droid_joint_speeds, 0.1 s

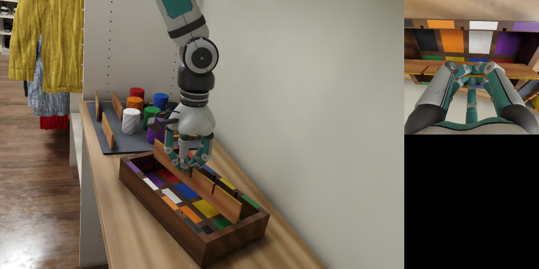R joints 10 43 105 -5 29 -66, 584 -101 101, 5 -5 -100, 50 87 -2, 6, tips 0 -12 145, 11 -3 145, 5 11 145, -5 7 143, -11 -1 145. Torso joints 824. Base. Camera 358 -755 503, 32 85 -42, 95 -28 16

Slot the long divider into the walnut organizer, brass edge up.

[0.03, 0.06, -0.04, 0.11, 0.00, -0.12, 1.00, 0.000, 0.000, 0.000, 0.000, 0.000, 0.000, 0.000, 0.000, 0.000, 0.000, 0.000, 0.000, 0.000, 0.000, 0.000, 0.000, 0.000, 0.000, 0.00]
